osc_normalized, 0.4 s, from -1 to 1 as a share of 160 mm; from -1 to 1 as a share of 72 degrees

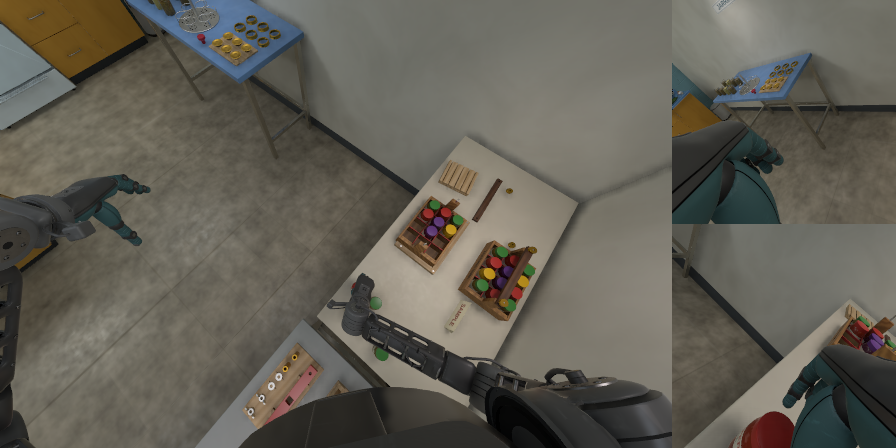R 261 -108 882, 0 0 -100, 81 -59 0, 39, tips 16 10 124, 15 84 126, 6 44 74, -10 40 66. L 460 363 1350, 0 0 -100, -100 0 0, 96, tips 15 12 123, 21 -106 124, 4 -106 125, -13 -107 122. Base. Camera 213 -9 1782, 33 -6 -94, -18 -98 0

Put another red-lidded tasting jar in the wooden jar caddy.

[0.000, 0.003, -0.028, 0.000, 0.000, 0.000, 0.26, 0.000, 0.024, 0.000, 0.000, -0.018, 0.000, 0.000, 0.000, 0.000, 0.000, 0.000, 0.000, 0.000, 0.000, 0.000, 0.000, 0.000, 0.000, -1.00, 0.000, 0.000, 0.000, 0.000, 0.000, 0.000, 0.000, 0.000, 0.000, 0.000, 0.000, 0.000, 0.000, 0.000, 0.000]
